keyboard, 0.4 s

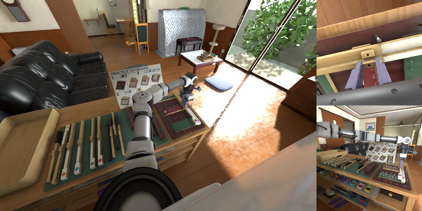R 204 583 582, 1 100 0, 37 0 -93, 28. Base. Camera 668, 0 72 69, 100 0 0

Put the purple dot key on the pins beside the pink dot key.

> f8 x28
